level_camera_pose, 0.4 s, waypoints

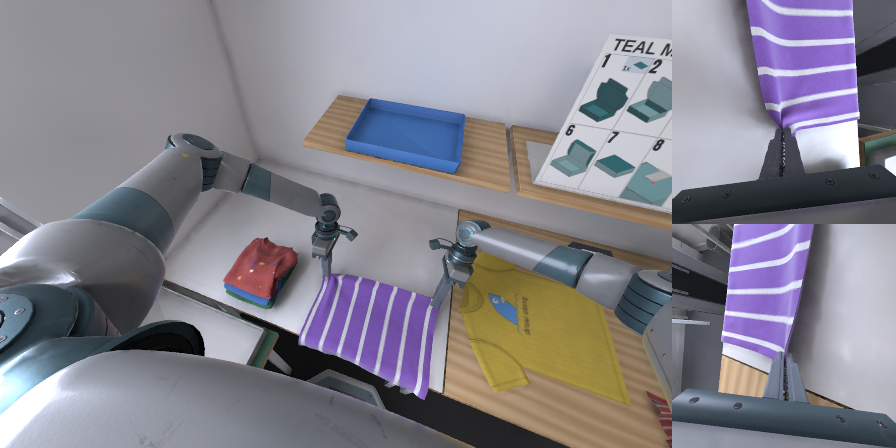R 316 771 280, -23 88 -42, 29 47 83, 3. L -32 771 387, -2 96 -27, -32 -26 -91, 3. Base. Head 18 52. Camera 1598, 0 79 61, 100 0 0
R579693320477588458529547583003 L492693347498596473468474409003 B500500500 E500500

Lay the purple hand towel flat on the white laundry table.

R580693322478588458529547584001 L492693349498597474468475409000
